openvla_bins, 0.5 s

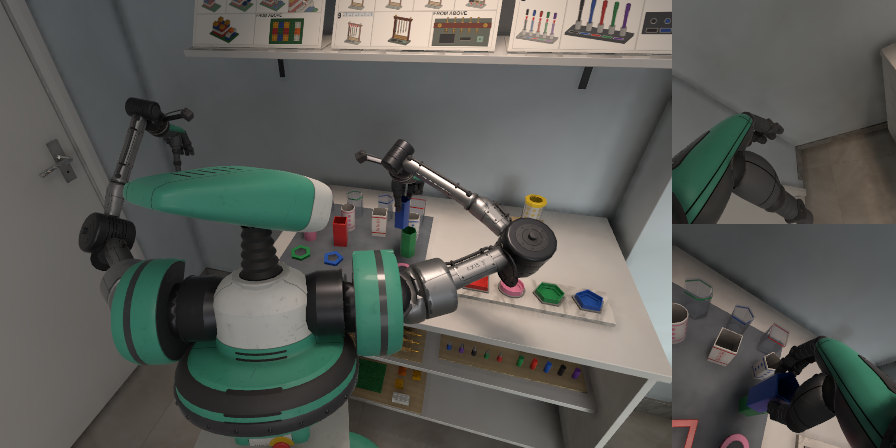R 186 -59 1061, 5 80 59, 46 -54 70, 30, tips 15 24 124, 24 68 125, 6 70 125, -10 41 57, -21 41 52. L -466 -196 1150, 5 81 59, 1 59 -81, 96, tips 15 12 123, 21 -106 124, 4 -106 125, -13 -107 122, -28 -104 102. Base. Camera 784, -5 -81 -59

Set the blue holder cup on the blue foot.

217 160 97 127 123 124 41 129 131 127 127 127 127 128 128 128 128 129 128 128 128 128 128 128 128 128 128 128 255 128 128 128 128 128 128 128 128 128 128 128 128 128 128 128 128 128 128
